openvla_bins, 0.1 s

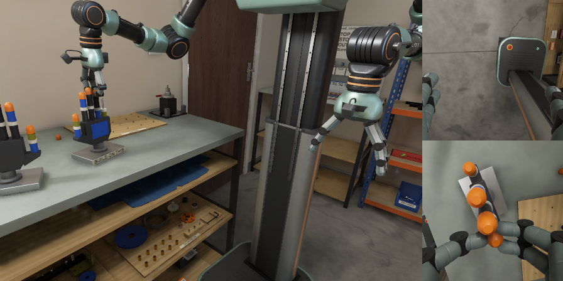R -367 -142 814, -11 90 43, -70 -37 61, 8, tips 0 -13 129, 12 11 130, -12 12 131. L 304 35 579, -4 93 36, -70 -28 66, 126, tips 0 75 145, 12 -74 147, -12 -74 147. Base. Camera 1226, 4 -93 -36

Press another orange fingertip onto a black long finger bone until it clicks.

128 128 128 128 128 128 0 128 125 130 128 130 129 128 131 130 128 128 128 128 128 128 255 128 128 128 128 128 128 128 128 128 128 128 128
